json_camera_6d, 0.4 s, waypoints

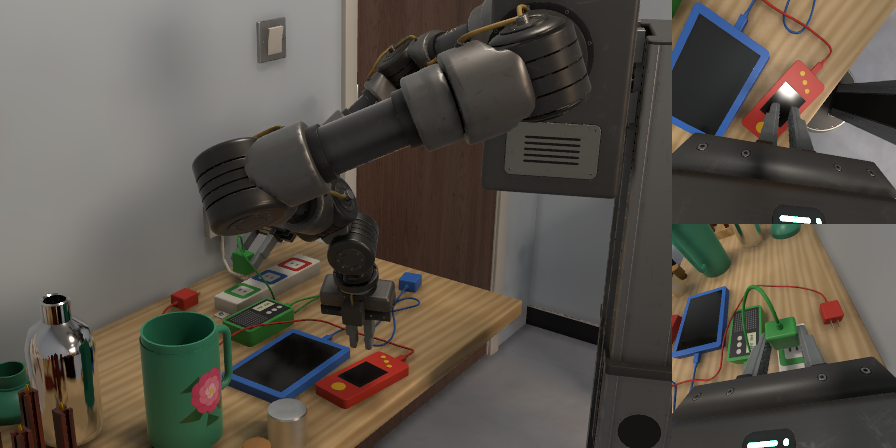R -173 69 1792, -49 78 -40, -80 -21 56, 37. L 42 189 1513, 8 77 64, 97 9 -23, 14. Base. Camera 811, 0 -93 -36
{"right": {"position": [-0.173, 0.069, 1.792], "rotation": [-0.351, -0.595, -0.723, -0.799, -0.211, 0.562], "gripper": 0.037}, "left": {"position": [0.042, 0.189, 1.513], "rotation": [0.237, -0.635, 0.736, 0.968, 0.093, -0.232], "gripper": 0.014}, "base": [0.000, 0.000, 0.000]}

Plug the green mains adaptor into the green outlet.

{"right": {"position": [-0.180, 0.084, 1.801], "rotation": [-0.353, -0.594, -0.723, -0.797, -0.213, 0.565], "gripper": 0.027}, "left": {"position": [0.042, 0.189, 1.513], "rotation": [0.237, -0.635, 0.735, 0.968, 0.093, -0.232], "gripper": 0.014}, "base": [0.000, 0.000, 0.000]}
